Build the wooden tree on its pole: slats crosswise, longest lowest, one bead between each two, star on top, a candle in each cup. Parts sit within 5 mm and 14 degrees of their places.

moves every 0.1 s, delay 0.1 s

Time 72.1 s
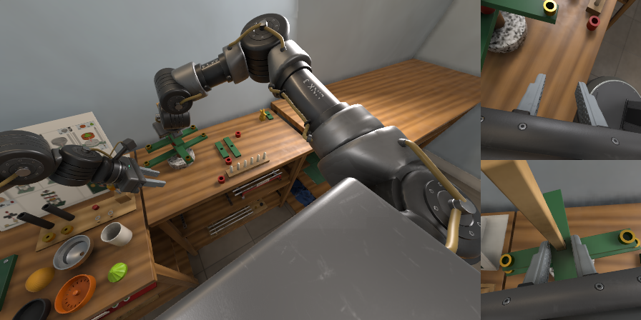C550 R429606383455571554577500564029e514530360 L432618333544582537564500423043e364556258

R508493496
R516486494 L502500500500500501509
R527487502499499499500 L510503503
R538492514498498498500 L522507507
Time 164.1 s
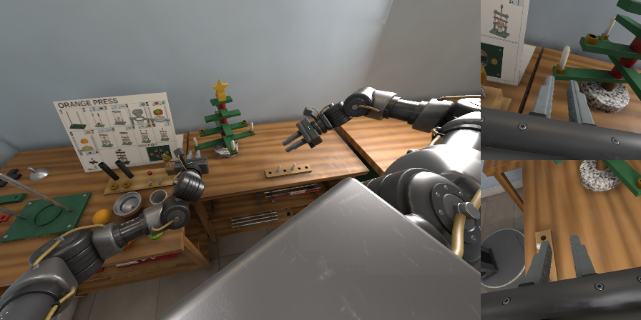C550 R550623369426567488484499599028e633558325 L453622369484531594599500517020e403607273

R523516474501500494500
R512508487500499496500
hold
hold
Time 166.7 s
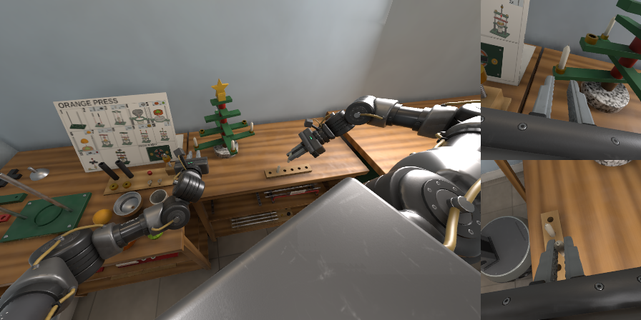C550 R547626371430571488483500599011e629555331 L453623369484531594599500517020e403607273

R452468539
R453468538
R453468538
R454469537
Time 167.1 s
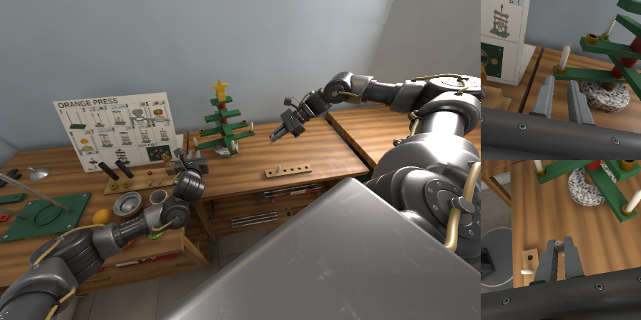C550 R528614386431571488483500599011e614549348 L453623369484531594599500517020e403607273

R456470536
R465476529
R475483520e474487515
R487491510
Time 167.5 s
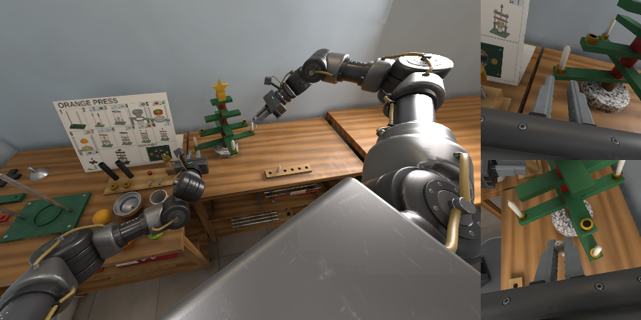C550 R512603400431571488483500599011e600543357 L453623368484531594599500517020e404607273

hold
hold
hold
hold
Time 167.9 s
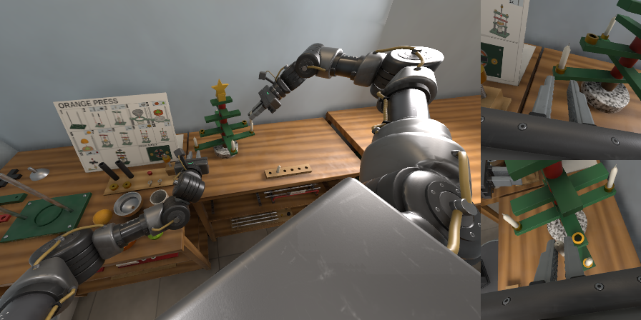C550 R510602401430571488483500599011e598542358 L453623369484531594599500517020e403608273

R495500504
R490500509
R486501512
R485501512
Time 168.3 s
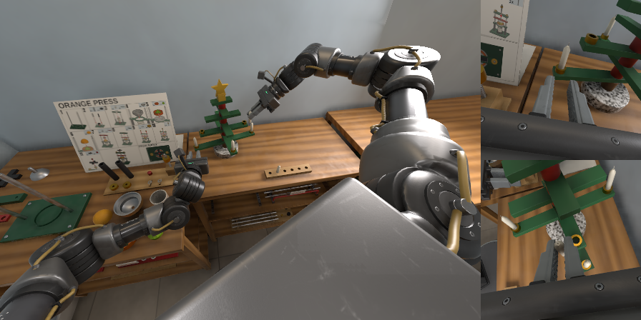C550 R508602403430571488483500599011e594542360 L453623369484531594599500517020e403608273

R488503509
R492504506
R497505502
R499504501
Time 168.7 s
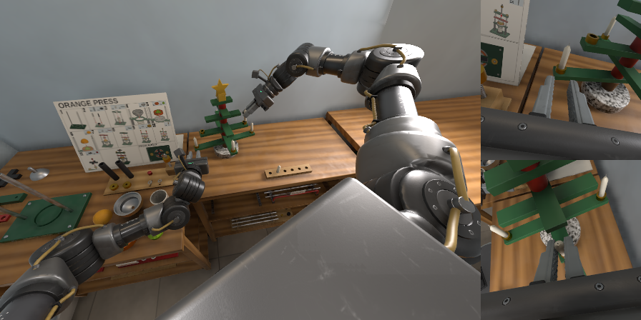C550 R503603407430571488483500599011e590542362 L453623369484531594599500517020e403608273

R501505500
R500505500
R500506501
R499507503
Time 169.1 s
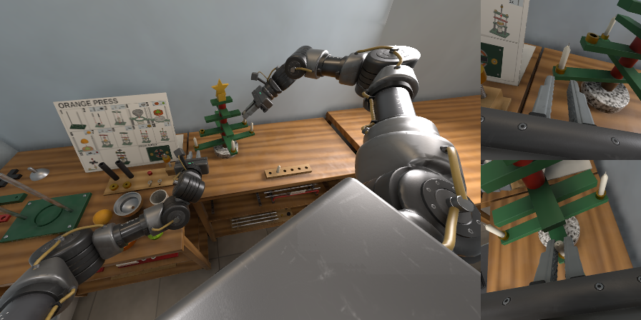C550 R503605407430571488483500599011e590543363 L453623369484531594599500517020e403608273

R499509503
R500510502
R500509500
R501509500
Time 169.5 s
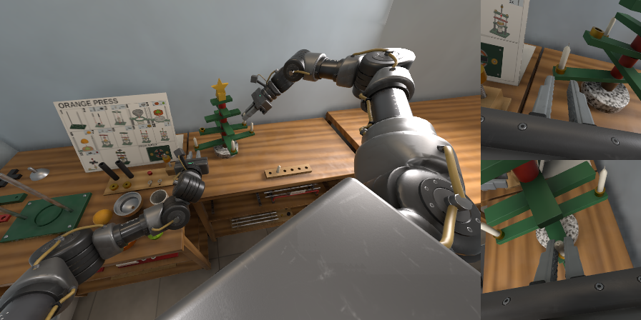C550 R503608408430570488483500599011e589545363 L453623369484531594599500517020e403608273

R501508500
R501508500
hold
hold
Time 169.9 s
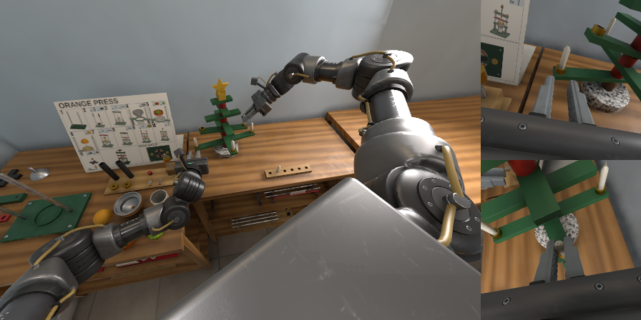C550 R503610408430570488483500599011e589546363 L453623369484531594599500517020e403608273

hold
R501504500
R501505500
hold
hold
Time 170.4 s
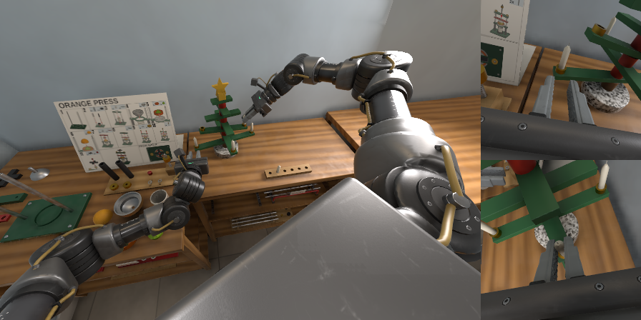C550 R503610408430570488483500599011e589546363 L453623369484531594599500517020e403608273

hold
R500499500
R500495500
R500491500
R500490500500500500510
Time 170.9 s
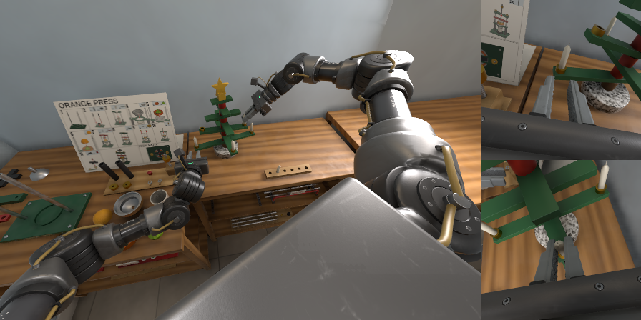C550 R503609407430571488483500599011e589545363 L453623369484531594599500517020e403608273

R500492500
hold
hold
R501499500
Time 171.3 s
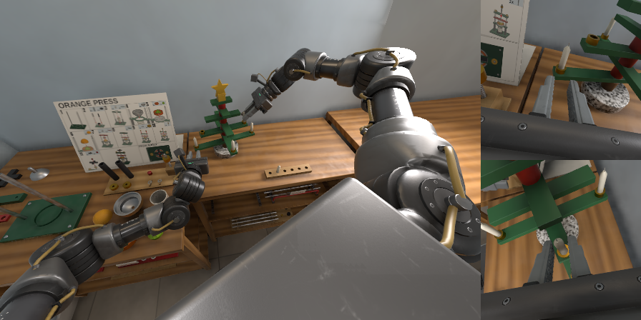C550 R503607408430571488483500599021e589544363 L453623368484531594599500517020e403607273

R508492500
R517485500500500499507
R523489492501499495500
R524500482502497491500
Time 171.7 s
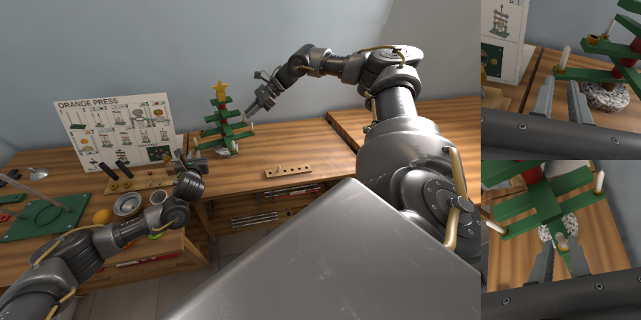C550 R510603406433573488482500598028e592542361 L453623369484531594599500517020e403607273

R526515467503495485500
R530525457504493480500
R532530450505492477500e514492491
R534531449506492477500e511493492
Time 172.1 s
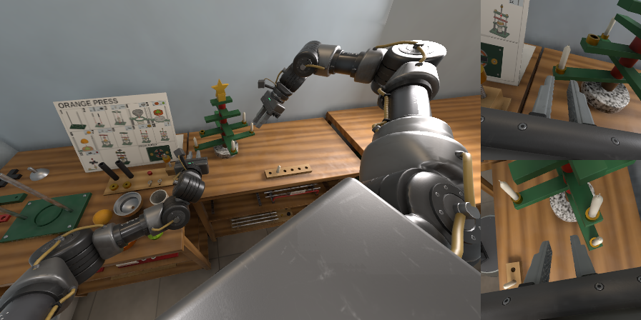C550 R520611391452587488475500597028e599539357 L453623369484531594599500517020e403607273

R534530449507492477500
R534530449507492477500
R533529450507492477500
R531526455507493479500
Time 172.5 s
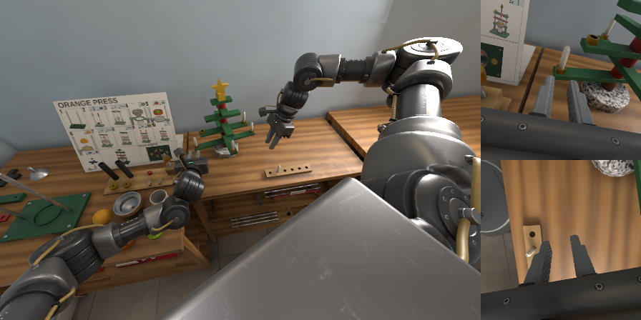C550 R533623372482598494465500594028e601538356 L453622369484531594599500517020e403607273

R525521464506494483500
R517515475505495489500e489497506
R509508486502497494500
hold
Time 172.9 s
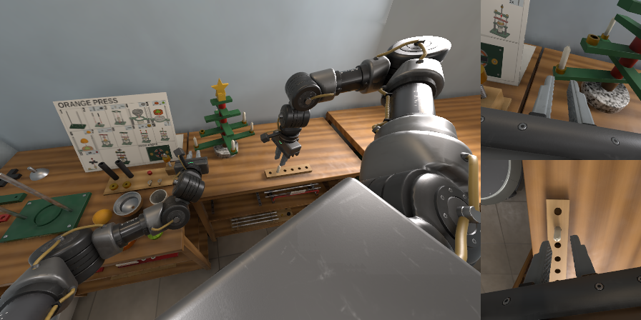C550 R541630360500600500458500591028e597537358 L453622369484531594599500517020e403607273

hold
hold
R499510500
R499520499
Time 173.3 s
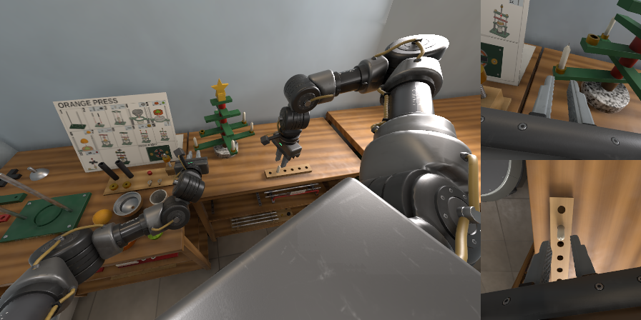C550 R541632360500600500458500591028e597538359 L453622369484531594599500517020e403607273

R500526499
R500525500
R500520500
R500513500501500500479
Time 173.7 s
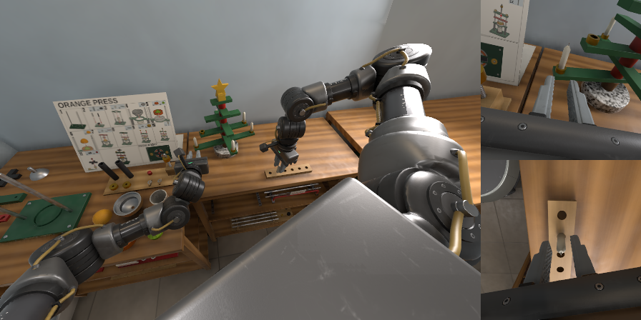C550 R541640360500600499458501591028e595543360 L453623368484531594599500517020e403607273

R500506500
hold
hold
hold
